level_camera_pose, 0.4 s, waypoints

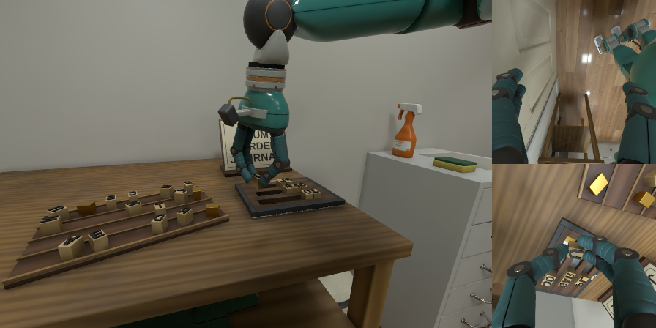R 21 123 359, -5 99 16, -74 -14 66, 13, tips 0 -15 145, 12 12 146, -12 18 147. L -301 -76 -274, -1 100 0, 96 1 27, 126, tips 0 75 145, 12 -74 147, -12 -74 147. Base. Head -46 16. Camera 200, 0 27 96, 100 0 0
R505531340495599516426486566013t500500500i500500500m500500500 L425481182499600500596501527126t500500500i500500500m500500500 B500500500 E500500

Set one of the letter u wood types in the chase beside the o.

R524534347495598519448482583000t500503499i500501500m500494498
